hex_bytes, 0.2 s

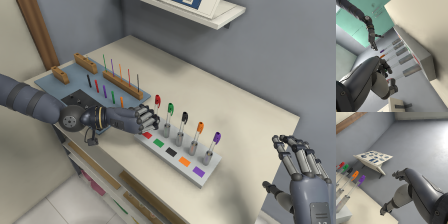R 258 374 216, -6 42 90, -3 -91 42, 96, tips 15 -12 123, 21 106 124, 4 106 125, -13 107 122, -28 104 102. L -7 440 415, 72 5 70, -70 7 71, 7, tips 17 -31 106, 18 -63 108, 7 -43 74, -10 -40 66, -21 -39 60. Base. Camera 553, 6 72 69, 100 -8 0

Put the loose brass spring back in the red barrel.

8008008008008008000008008008008008008008008008008008008008008008007447F270A800800800EBA800800800800800800800800800800800800800800800800800800
